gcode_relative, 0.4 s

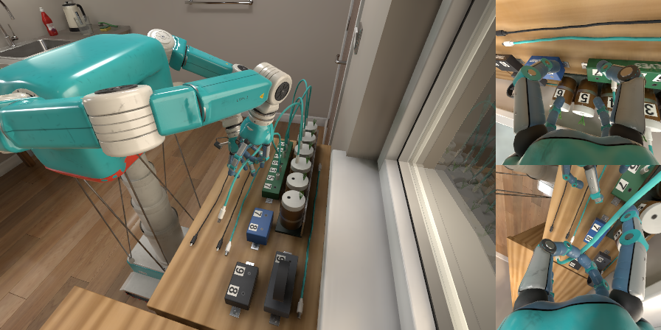R 472 -56 252, -23 -4 -97, 91 -35 -20, 0, tips 0 -6 112, 77 0 122, 0 8 111, -75 0 122. L 436 45 114, 38 -29 -88, -53 71 -46, 72, tips 0 43 123, 42 0 123, 0 -42 123, -46 0 123. Base. Camera 628 -539 672, -24 72 -66, 96 29 -4

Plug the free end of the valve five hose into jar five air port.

T1 G91 G1 X0.0 Y0.0 Z0.0 A0.0 B0.0 C0.0 S0.0
T2 G91 G1 X-39.3 Y-81.1 Z27.2 A-9.9 B-3.3 C-2.3 S72.6
